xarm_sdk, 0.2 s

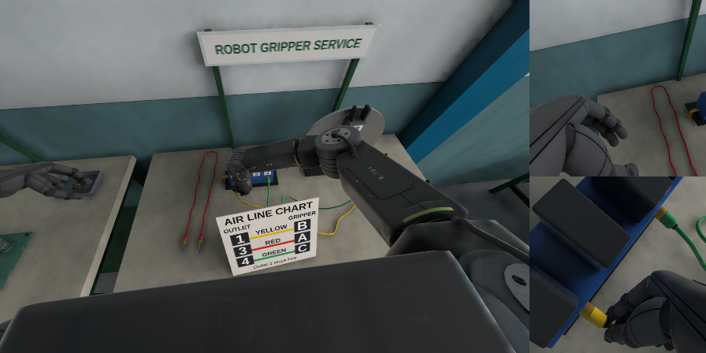R 481 74 56, 5 66 -75, -5 -75 -66, 0, tips 10 34 105, 21 44 106, 5 42 107, -9 35 47, -18 35 43. L 361 390 343, -7 -48 -88, -96 -22 19, 27, tips 12 -20 104, 20 -59 105, 5 -59 105, -8 -33 55, -18 -33 50. Base. Camera 121 -6 701, 53 -6 -84, -12 -99 0
right.set_servo_cartesian([481.0, 73.8, 55.7, -138.5, -0.3, -4.2])
right.set_gripper_position(0)
right.move_thumb(10.4, 34.2, 105.3)
right.move_index(21.3, 44.5, 106.3)
right.move_middle(5.4, 42.2, 107.0)
right.move_ring(-8.6, 35.5, 47.4)
right.move_little(-18.2, 34.9, 43.2)
left.set_servo_cartesian([360.5, 389.9, 343.4, 167.7, -26.2, -71.7])
left.set_gripper_position(285)
left.move_thumb(12.4, -19.6, 104.0)
left.move_index(19.6, -59.2, 105.2)
left.move_middle(5.2, -59.1, 104.9)
left.move_ring(-8.4, -33.3, 55.4)
left.move_little(-18.1, -33.3, 50.0)
base.move(0.0, 0.0, 0.0)

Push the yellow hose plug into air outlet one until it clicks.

right.set_servo_cartesian([478.5, 74.3, 56.5, -138.4, -0.6, -4.1])
right.move_thumb(16.0, 67.5, 88.4)
right.move_index(14.5, 25.5, 97.3)
right.move_middle(3.2, 24.3, 96.1)
right.move_ring(-8.8, 35.4, 47.2)
right.move_little(-17.9, 35.0, 43.2)
left.set_servo_cartesian([360.5, 389.9, 343.3, 167.8, -26.2, -71.7])
left.set_gripper_position(286)
left.move_thumb(12.6, -19.2, 104.0)
left.move_index(19.4, -60.0, 105.2)
left.move_middle(5.0, -59.9, 104.9)
left.move_little(-17.9, -33.3, 50.1)
base.move(0.2, 0.0, 0.0)
